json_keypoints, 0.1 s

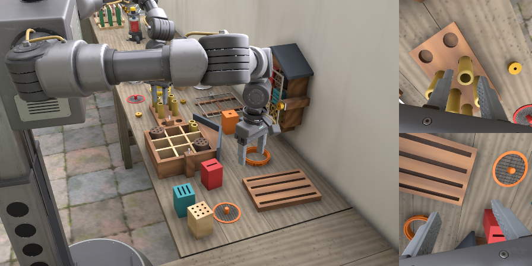R 581 -198 948, 0 0 -100, -87 -49 0, 74. L 379 302 901, 0 0 -100, -78 63 0, 36. Base. Camera 231 -1013 1585, 19 82 -54, 97 -23 0
{"right": {"points": [581.3, -197.8, 1068.0, 622.3, -174.7, 948.0, 540.2, -221.1, 948.0]}, "left": {"points": [379.5, 302.2, 1021.4, 357.1, 319.8, 901.5, 400.8, 284.8, 901.2]}, "base": [0.0, 0.0, 0.000]}

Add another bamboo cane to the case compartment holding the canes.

{"right": {"points": [581.1, -197.4, 1067.4, 622.1, -174.2, 947.4, 540.1, -220.6, 947.5]}, "left": {"points": [379.4, 303.4, 1003.1, 357.5, 320.6, 883.1, 401.0, 286.3, 883.1]}}
